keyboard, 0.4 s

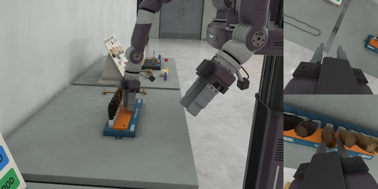R -45 422 1197, -9 100 -3, -36 0 93, 38. L 127 240 698, -61 79 -11, -18 -1 98, 46. Base. Camera 474, 1 29 96, 100 -3 0

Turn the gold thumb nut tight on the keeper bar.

R> f2 i1 l4
